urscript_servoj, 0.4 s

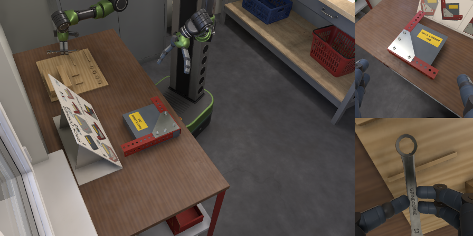R joints 8 27 71 -32 -108 -66, 619 -346 49, 16 4 -99, 61 79 13, 7, tips 0 -13 128, 12 11 130, -12 11 130. L joints 28 3 134 49 -108 80, 512 337 258, 62 16 -77, 12 -99 -11, 126, tips 0 75 145, 12 -74 147, -12 -74 147. Torso joints 662. Base. Camera 1462 1058 1229, -55 -39 -74, -62 78 4
servoj([0.1421, 0.4724, 1.2436, -0.5638, -1.8873, -1.1434]) # right
rq_move(240) # right
set_thumb([0.000, -0.013, 0.128]) # right
set_index([0.012, 0.011, 0.130]) # right
set_middle([-0.012, 0.011, 0.130]) # right
servoj([0.4907, 0.0568, 2.3389, 0.8483, -1.8863, 1.4042]) # left
rq_move(0) # left
set_thumb([0.000, 0.075, 0.145]) # left
set_index([0.012, -0.074, 0.147]) # left
set_middle([-0.012, -0.074, 0.147]) # left
set_torso([0.662])
set_base([0.000, 0.000, 0.0000])

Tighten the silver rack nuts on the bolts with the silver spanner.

servoj([0.1409, 0.5806, 1.0100, -0.6097, -1.8124, -1.3762]) # right
rq_move(255) # right
set_thumb([0.000, -0.001, 0.121]) # right
set_index([0.012, 0.000, 0.123]) # right
set_middle([-0.012, 0.002, 0.125]) # right
servoj([0.4920, 0.0558, 2.3402, 0.8498, -1.8863, 1.4039]) # left
set_base([0.000, 0.000, -0.0001])
